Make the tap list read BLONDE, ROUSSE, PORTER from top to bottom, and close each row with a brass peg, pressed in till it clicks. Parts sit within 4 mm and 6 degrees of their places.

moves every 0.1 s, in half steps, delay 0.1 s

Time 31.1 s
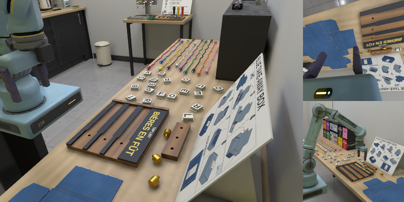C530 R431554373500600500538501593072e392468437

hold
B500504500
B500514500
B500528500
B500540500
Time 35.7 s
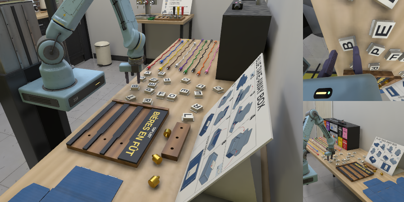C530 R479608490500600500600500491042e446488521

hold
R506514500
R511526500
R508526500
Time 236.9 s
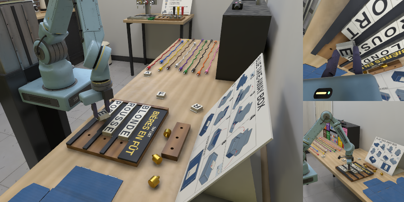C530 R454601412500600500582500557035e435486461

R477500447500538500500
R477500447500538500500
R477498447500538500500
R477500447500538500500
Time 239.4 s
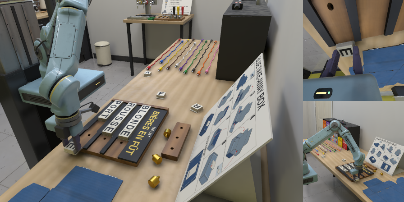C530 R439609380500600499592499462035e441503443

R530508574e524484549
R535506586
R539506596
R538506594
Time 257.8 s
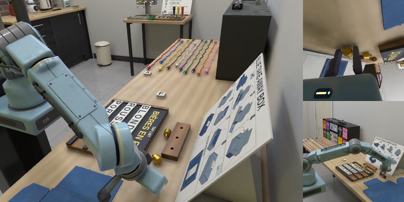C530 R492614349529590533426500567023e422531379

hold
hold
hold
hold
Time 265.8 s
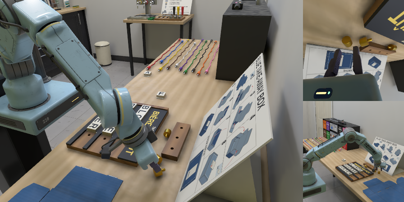C530 R497606359545588512470502595030e417512387

R499494499510500482500
R500496500506500489500
R499500501503500494500
hold
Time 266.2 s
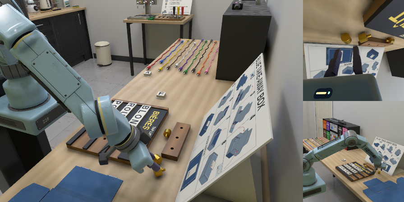C530 R496605359556581518469501595030e411514381

hold
hold
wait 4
R500500497
hold
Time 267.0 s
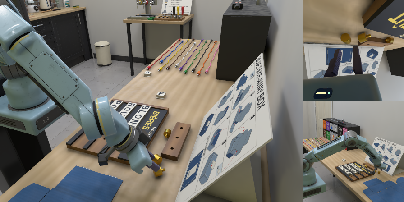C530 R496605359556581518469500595030e411514381

hold
hold
R501520499
R501538496
R501540496
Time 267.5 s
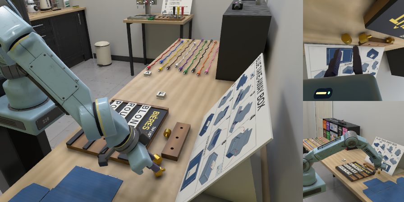C530 R496607359556581518469500595030e411515381

R500532497501502499500
R500520500
R500510500500500500500
hold
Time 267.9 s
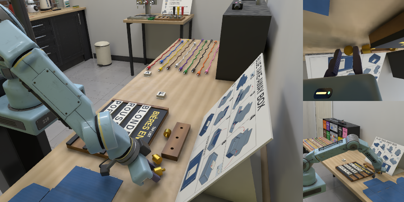C530 R496614358557580518470500596030e412520378

hold
R500500500500500500470
hold
hold
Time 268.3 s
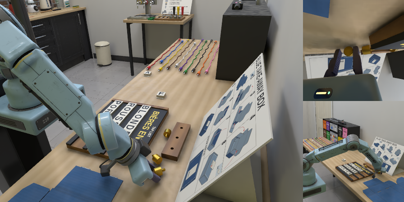C530 R496614358557580518470500595026e412520378

hold
hold
hold
hold
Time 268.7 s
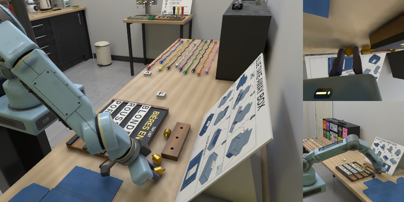C530 R496614358557580518470500595022e412520378

hold
R500486500499502501500
R500472500499506504500
R497472500497516511500
R494480497495526518500
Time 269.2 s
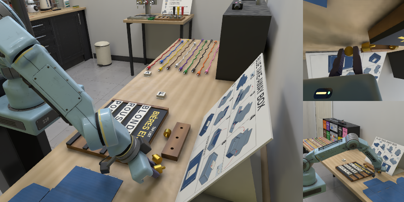C530 R496610358555582515474500596022e414515382

R494484500497530523500e552456572
R492484500497532523500
R490484501497532523500
R489486503500532523500
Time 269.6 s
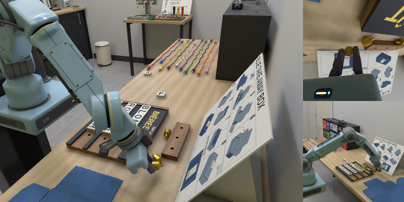C530 R495607358543590502496500600022e424507397

R489486505501532524500
R486488505502532523500
R483490508504532521500
R483490508505532523500
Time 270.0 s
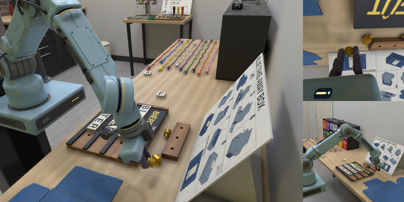C530 R492604359529596495517500598022e431505407

R484492510507530524500
R483494511508530523500
R481494512509532521500
R481494512511532520500
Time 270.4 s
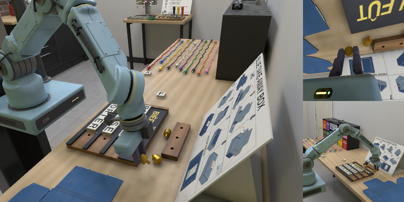C530 R488603361512599495540500592022e438506415

R484496512511530520500
R483496514512530519500
R483496514514532517500
R483496514515532516500
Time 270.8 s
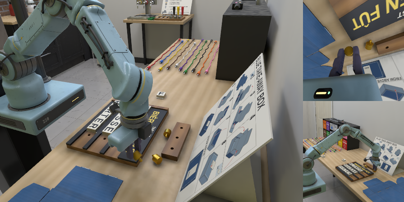C530 R484601365495600504564500577022e442510418

R484498515515530516500
R484498515518530516500
R484496515520532515500
R484496512518530513500
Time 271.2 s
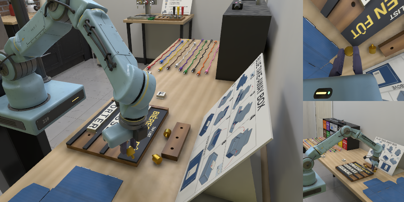C530 R480601368486597519580500560022e443513416

R484498515520530512500
R487498515520532509500
R487496515520532509500
R486496517520530509500
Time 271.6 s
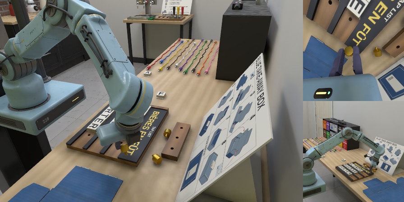C530 R477600371485592536592499539022e442515412

R486498514521530507500
R487498515523530506500
R488498514523530503500
R490500515524532502500e492504486
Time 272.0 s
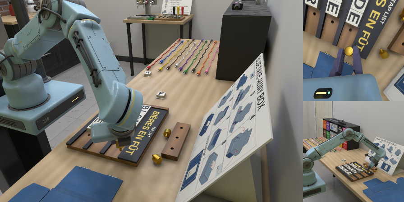C530 R474600374490585551598500519022e441516408

R490500515524532502500
R491502514523530500500
R490502513521530499500
R490504513523530498500
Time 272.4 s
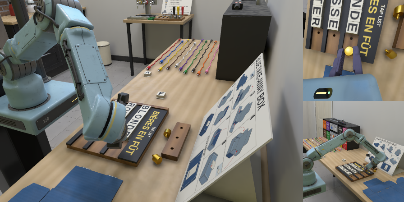C530 R472600378503575566600500495022e439517405

R493506510521530496500
R496508507520530495500
R499508504517524495500
R500508503513518496500
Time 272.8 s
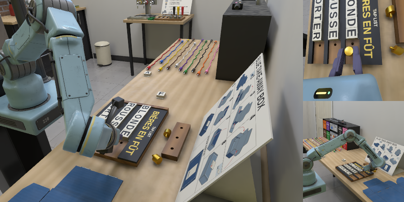C530 R471601380524562575595500470022e435517400

R500504500507512499500
hold
R500500500
hold
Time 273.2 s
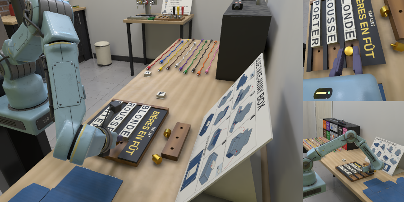C530 R471602380530558576593500463022e435518399

R500500500501500499500
hold
R500500500500500500500
hold
hold
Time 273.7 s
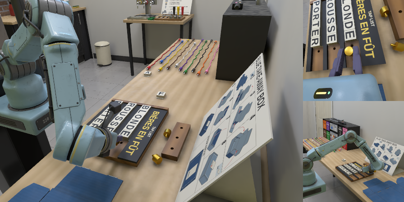C530 R471602380530557576593500463022e435518399

hold
R507506513
R512512524499502499500
R512510527
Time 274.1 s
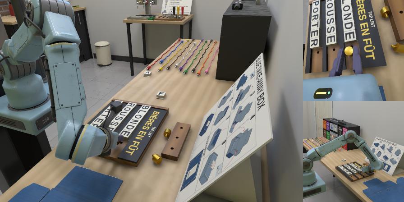C530 R472603382530558576593500463022e435518399

R508506520
R505504511
R501504504
R500508500
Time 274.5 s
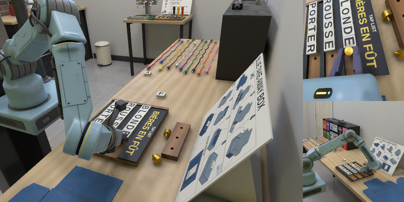C530 R473605386531558575593499462022e437517402

R500512500
hold
hold
hold
R500512500
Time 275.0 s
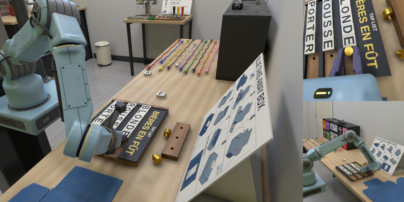C530 R473606386531558576593499462022e438518402

R501520501
R501520501
R501520501
R501514501
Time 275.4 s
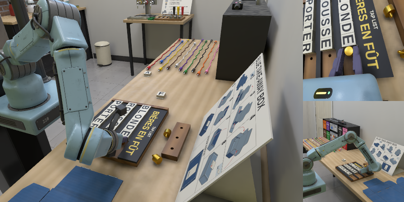C530 R474608386531557576593499462022e438520401

hold
hold
R501508501
R500502500497498500510
R500500500497498500508
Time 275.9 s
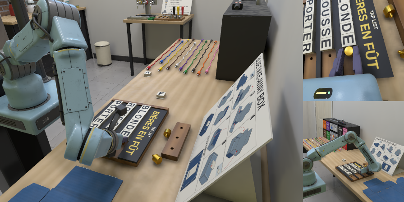C530 R474608386531557576593499462022e438520401

R500500500499500501500
hold
hold
hold
R501484499499502499500
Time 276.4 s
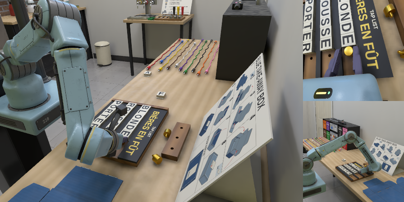C530 R474608386531558576593500463030e438520402

R507472499496506501500
R514474500490516504500
R523486503486524508508
R527494505484528510500e524480560
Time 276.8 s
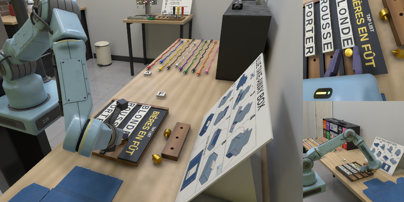C530 R475604386534561571590499457030e438515405

R528496503484530510500
R527500505483530511500
R527500505483532511500
R527500505484532512500
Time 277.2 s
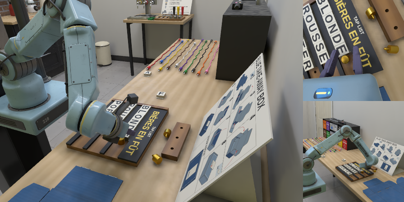C530 R481603387543572555579500438038e443512418

R525500503486530514500
R527500505487530515500
R527500505488530514500
R524502505488530514500
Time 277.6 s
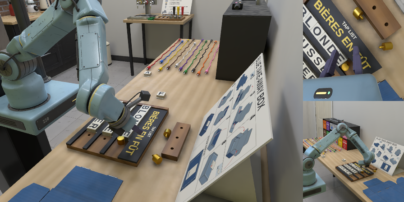C530 R488603388545583533560499420038e449511436

R524502505488530517500
R525502506490530518500
R524502505493530518500
R523502506493530518500e523532558
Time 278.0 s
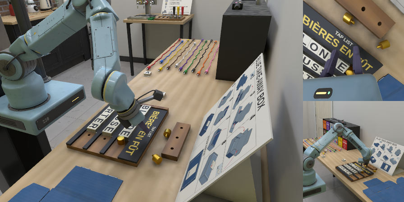C530 R493603389540590517540499409038e453514449

R523502506493530518500
R524502508493530518500
R523502506494532520500
R523504506497530520500
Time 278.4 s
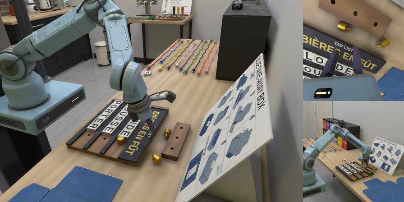C530 R498603390529596504519498402038e457522460

R521504507500530520500
R521504507500530520500
R522504509500532520500
R521506507500530520500
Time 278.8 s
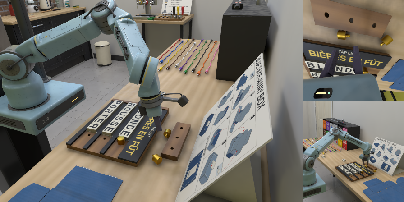C530 R503604391514599498496498400038e461531464

R518508507501528518500
R514510506503524514500
R508510503503518511500
R503506500501510507500
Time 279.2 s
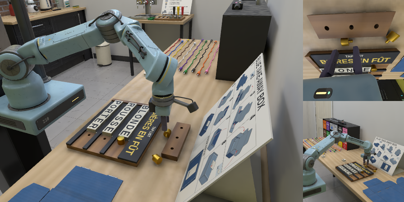C530 R506606393502600497478498402038e463537463

R500504500
hold
hold
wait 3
R500518494500504500500
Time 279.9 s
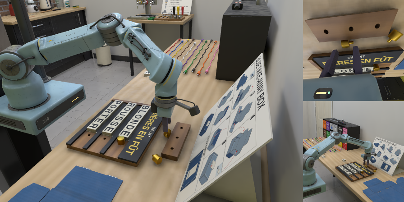C530 R507607393499600498474497404038e463539462

R502534490500506500500
R502538493
R500530497501502499500
R500520500
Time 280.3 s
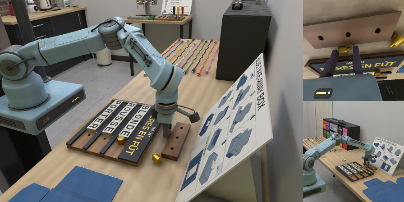C530 R507613391499600498471498404038e464543460

R500510500500500500500
hold
hold
R500500500500500500462
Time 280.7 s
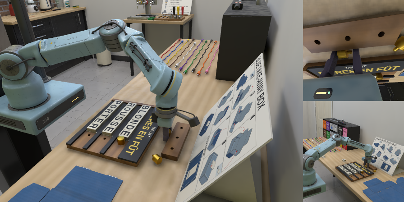C530 R507615392499600498471498404038e465544460

Re501506501
hold
hold
hold
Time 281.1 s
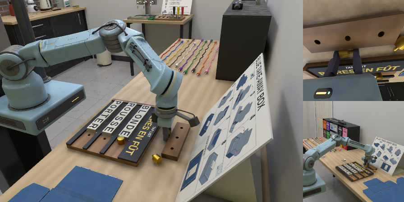C530 R507615391499600498471498404031e465545461

hold
hold
hold
R499482499
R500462503500502500500
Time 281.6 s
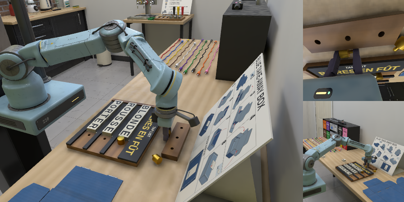C530 R507615392499600498471498404031e465544461

R505446523500508500500
R512442547500514500500
R520460573500518500500
R524488585500522500500
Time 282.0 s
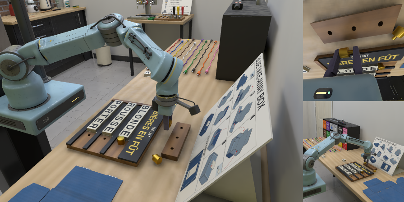C530 R508605396499600498465498406031e463538465

R522522584501522501500e497530564
R517544570501520501500
R510552543500514500500
R505548517500510500500
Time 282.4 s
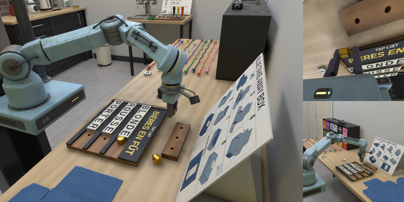C530 R513608414499600499451498413031e462543478

R500530503
R500516500
hold
R500500500500500500510
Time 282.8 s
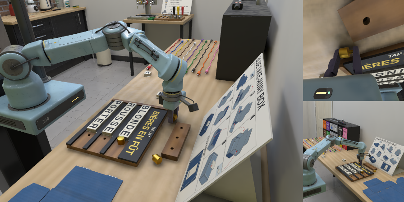C530 R513615416498600499447498415031e463548480

R500500500500500500507
hold
hold
hold
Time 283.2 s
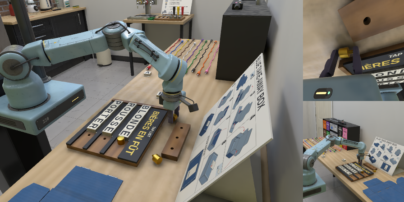C530 R513615416498600499447498415038e463548480

hold
R499480499
R496460496500498500500
R497462497503486503500
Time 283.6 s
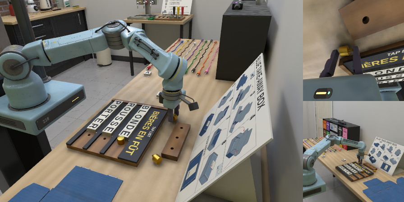C530 R513611415499600499448498415038e462545479

R499478499504472510500
R500486500505466514500
R499486501507466513492
R500486503505466514500
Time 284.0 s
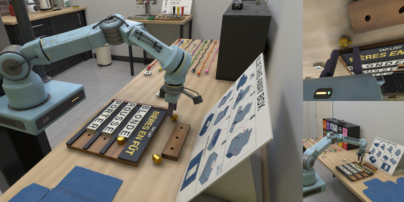C530 R513607416490600501469498405036e462540474

R501488504503464514500
R504490504503464514500
R504492504503464514500
R506494506501464516500
